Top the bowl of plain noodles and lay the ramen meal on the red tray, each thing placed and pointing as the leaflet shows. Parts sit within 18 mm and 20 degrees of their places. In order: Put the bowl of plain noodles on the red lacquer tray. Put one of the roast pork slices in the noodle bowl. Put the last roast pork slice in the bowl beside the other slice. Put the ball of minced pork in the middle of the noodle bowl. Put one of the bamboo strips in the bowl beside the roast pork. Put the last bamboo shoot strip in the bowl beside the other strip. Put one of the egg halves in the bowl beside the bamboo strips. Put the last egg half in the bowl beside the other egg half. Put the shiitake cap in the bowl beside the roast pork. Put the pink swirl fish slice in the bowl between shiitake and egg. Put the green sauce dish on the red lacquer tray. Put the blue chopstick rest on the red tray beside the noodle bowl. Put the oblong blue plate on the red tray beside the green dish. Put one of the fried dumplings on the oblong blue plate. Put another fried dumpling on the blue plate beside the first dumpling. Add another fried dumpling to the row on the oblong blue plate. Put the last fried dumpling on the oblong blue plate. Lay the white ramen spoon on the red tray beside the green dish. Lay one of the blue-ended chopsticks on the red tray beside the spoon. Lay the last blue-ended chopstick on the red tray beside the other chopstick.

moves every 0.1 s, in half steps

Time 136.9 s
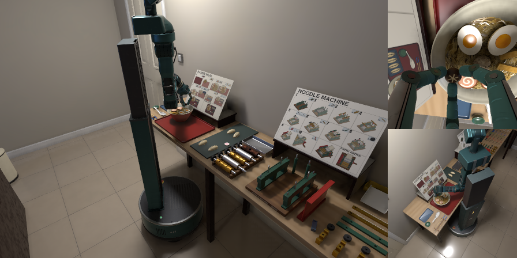C530 R477681659508599509401508490026t500480652i520511652m481511652e458646589

R491554512
R499538503t500501499m502499499
R500518500501500502500t500501500i499500500m501500500
R499506498t500499500i501500500m499500500
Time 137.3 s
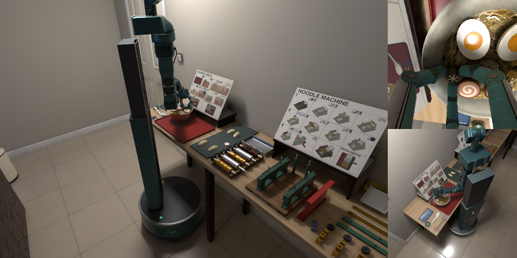C530 R477688660507599509401508489027t500480652i520511652m481511652e458646588

Rt500499500i501501500m499501500
R500500500t500498500i502501500m498501500
Rt500498500i502501500
Rt500497500
Rt500497500i500500501
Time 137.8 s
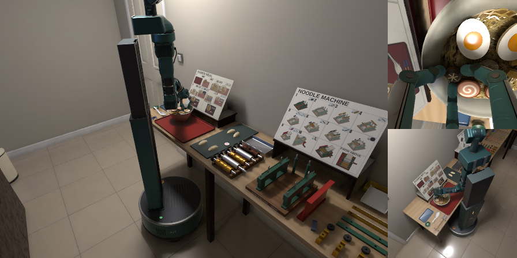C530 R477688660507599510401508489033t500476652i522513652m479512652e458646588

hold
hold
R502474499500502500500
R508448493500506500500t500498500i501501499m499501500
R523438469498516501500
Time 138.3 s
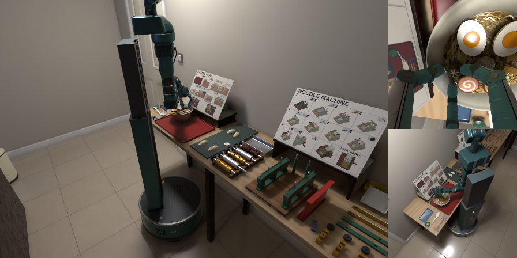C530 R477682659507599510401508491034t500475652i522513653m478512652e458646589

R539444442498524501500t500498500i502501500m498501500
R548468419499532503500m498501500
R554494408497536503500t500497500i503502500m497502500
R558508407496540501500
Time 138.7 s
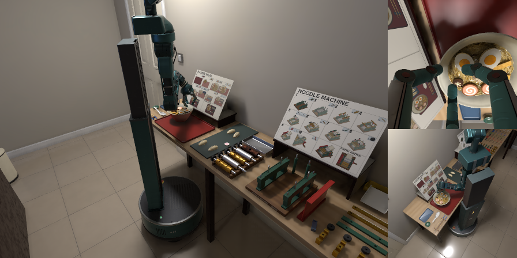C530 R487675644507599507401506513039t500472652i524514653m476514652e458646582

R559514409496544501500m498501500
R559516409496548501500t500498500i502501500m498501500
R559516409498550501500i502501500m498501500
R558516407498550501500
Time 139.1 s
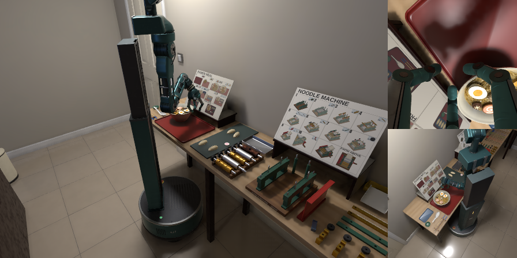C530 R499678624507600503411505545044t500469652i526515652m474515652e454646574

R558516407498552501500
R558514407497554503500
R560516406497554503500
R561516408499554503500
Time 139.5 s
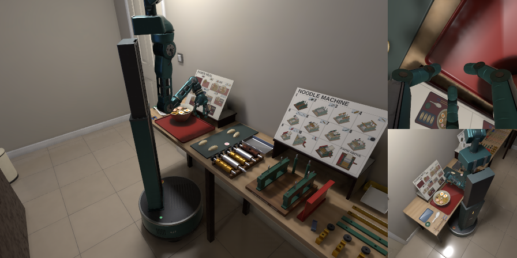C530 R511681604505600501435502576046t500469652i527516652m473516653e451646576

R561516408498554501500
R560514406498552501500
R560514406499550503500
R560516406499548503500
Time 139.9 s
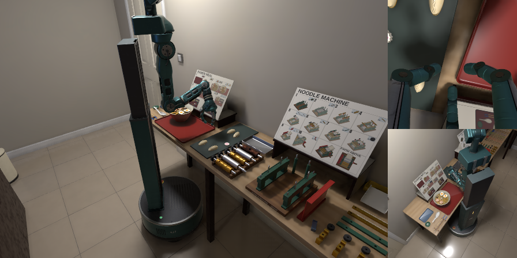C530 R524684584502600500468501595046t500469652i527516652m473516653e457646582

R560516406498546501500
R560514406498544501500
R561514408498540501500
R558514412498534501500
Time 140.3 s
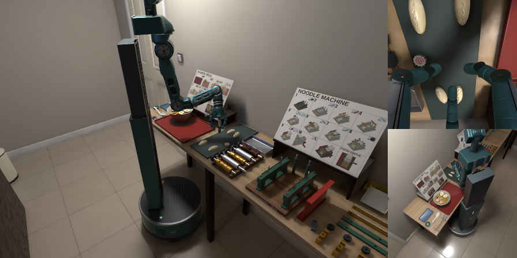C530 R534687567501600500496500600046t500469652i527516652m473516653e472645582

R553514417498528501500
R543510431500522500500
R531506451500514500500
R517502475
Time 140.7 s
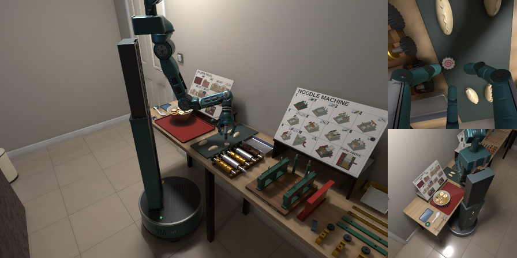C530 R545690550500600501516499599046t500469652i527516652m473516653e484642578

R506500492497502499500
R500500500
hold
hold
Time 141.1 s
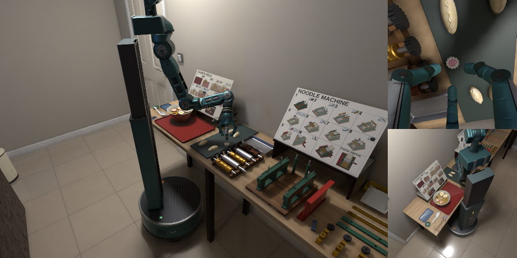C530 R546689549500600500517500599046t500469652i527516652m473516653e485642578

hold
R503526501
R503552501
R503560501
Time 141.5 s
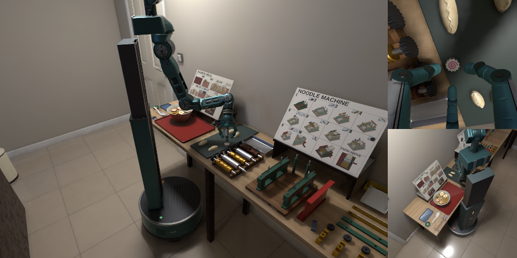C530 R546695549500600500517500599046t500469652i527516652m473516653e485642578

R502554499
R500540500
R500528500
R500514500
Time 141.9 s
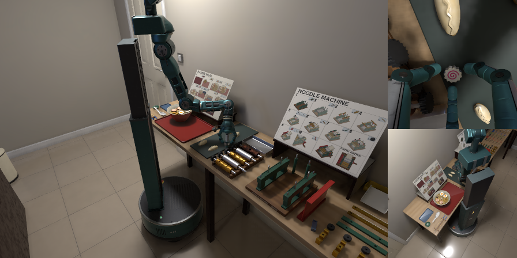C530 R546704549500600500517500599046t500469652i527516652m473516653e485642578

hold
Rt500505500i497498500m504498500
hold
Rt500505500
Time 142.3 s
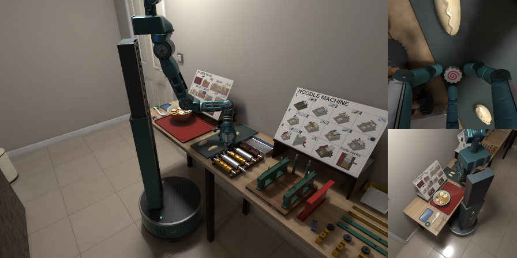C530 R547704549500600500517500599040t500472652i525515652m475514652e485642578

Rt500505500i497498500m504498500
hold
Rt500505500i497498500m503498500
Rt500505500m504498500
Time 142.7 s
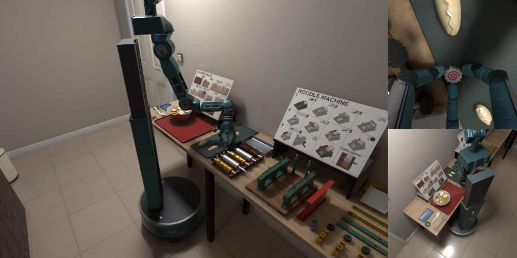C530 R547704549500600499517501599032t500477652i523513652m479512652e485642578

Ri497498500
Rt500501500i500500501m501500500
Rt500503498i496498498m504498498
hold
Rt500504499i496498499
Rm504498499
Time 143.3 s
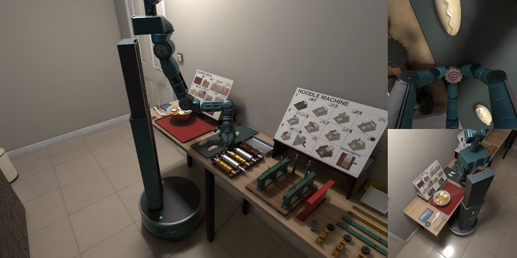C530 R547704549500600499517500599029t500479652i521512652m480511652e485642578

hold
hold
R499484509
R500466519500498500500
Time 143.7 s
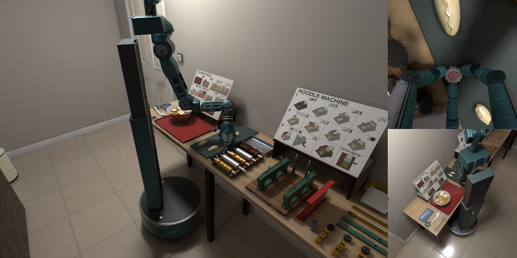C530 R546703550500600500517500599029t500479653i521512652m480511652e484642578

R502464546499492496500
R499474575496486495500
R499484592495480493500
R499492594495476491500
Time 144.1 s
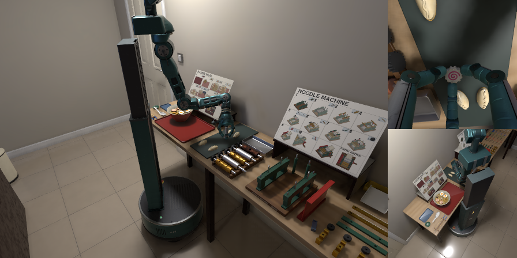C530 R547697561503600497510502599029t500479653i521512652m480511652e480643582

R499496587497478491500
R501496580497480492500
R501498568498486494500
R501498551499492496500
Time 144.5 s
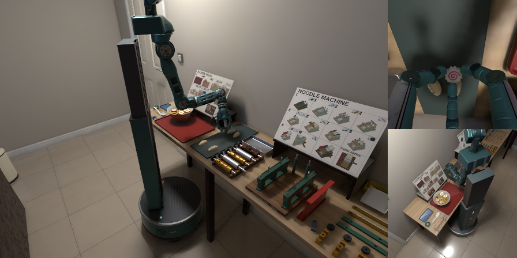C530 R547696581511599494493506600029t500479653i521512652m480511652e476644586

R499500528502496499500
hold
hold
hold
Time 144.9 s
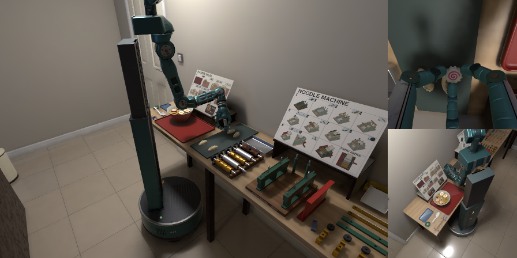C530 R547696584511599495492506599029t500479653i521512652m480511652e476644587

hold
hold
B493500500
B481500501
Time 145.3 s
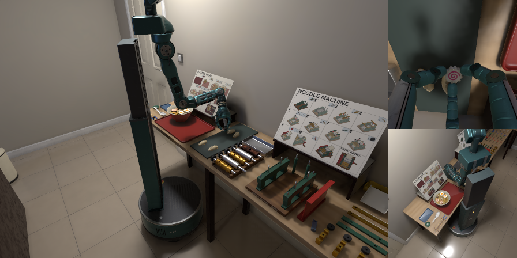C530 R546696584511599495492505599029t500479653i521512652m480511652e475644587

B468500501
R491494499 B457500501
B447500501
B441500502
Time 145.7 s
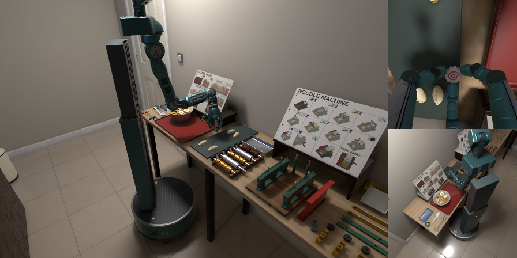C530 R532696583511599495491505599029t500479653i521512652m480511652e458644585

B437500503
B437500503
B439500503
B445500503
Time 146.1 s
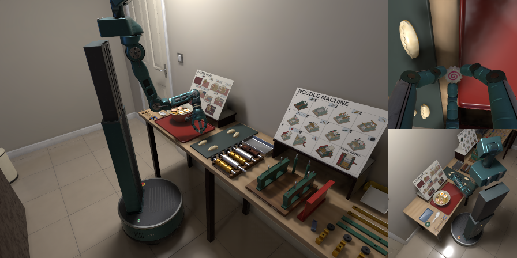C530 R502696580511599496490505599029t500479653i521512652m480511652e431644582

B453500502
B464500501
B476500501
hold
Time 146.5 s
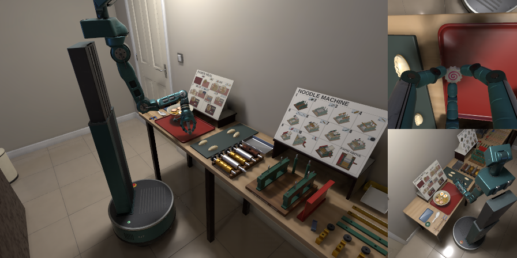C530 R485696578511599496490505599029t500479653i521512652m480511652e415644580

R507504502
hold
Ri495498498m504499499
hold
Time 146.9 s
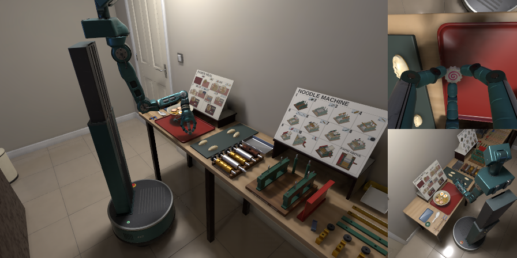C530 R487696579511599496490505599029t500479653i521512652m480511652e415644580

hold
R497474510500496500500
R499452528500490500500
R499446558500484500500
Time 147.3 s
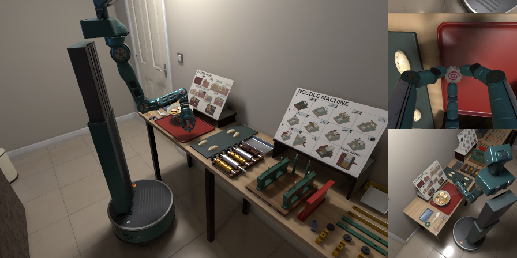C530 R486691581511599496487506599029t500479653i521512652m480511652e415644581

R495452582500480500500
R491460599500474500500
R491468605500472500500
R491474607500470500500
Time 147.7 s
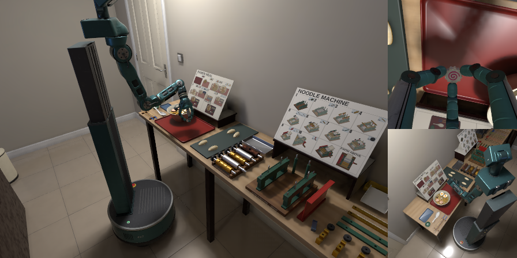C530 R484682601512599497469506595029t500479653i521512652m480511652e417643587

R493476606501468502500
R493476605503466501500
R493474605502466499500
R493476605502468499500
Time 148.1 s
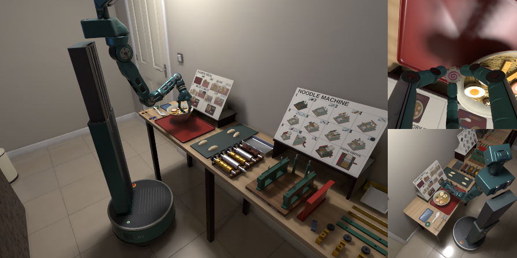C530 R483677624513599500447506585029t500479653i521512652m480511652e420640596

R491478607500470500500
R491492607501474502500
R493512600503478501500
R496540572502482499500
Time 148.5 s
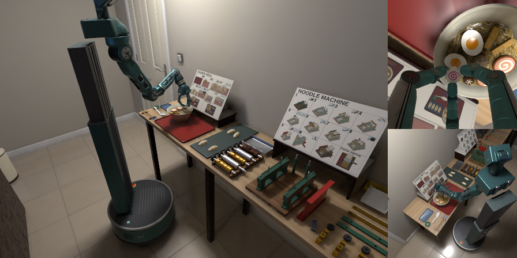C530 R481675647512599503431506572029t500479653i521512652m480511652e423635608

R498560541502488499500
R499556515
R499538503t500503499i497499499m503499499
R499520498t500501500i499500500m501500500
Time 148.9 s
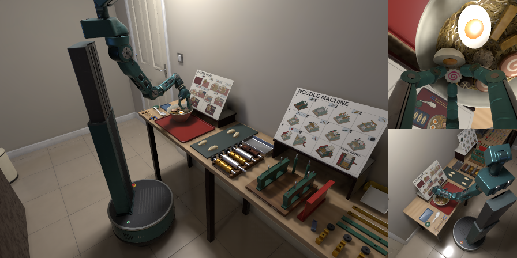C530 R481686652512599504428506569029t500479653i521512652m480511652e422635609

Rt500499500i501500500m499500500
Rt500499500i501501500m499501500
Rt500498500i502501500m498501500
Rt500497500i502501500m498501500
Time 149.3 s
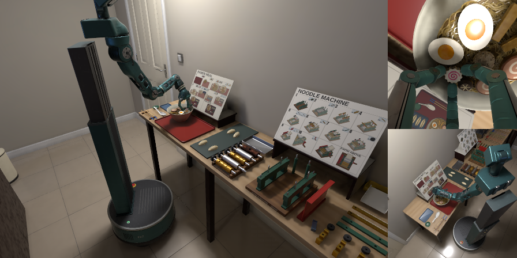C530 R481687652512599504428506569032t500478653i522513652m479512653e422635609

Ri503501500m498501500
hold
Rt500499500
Rt500498500
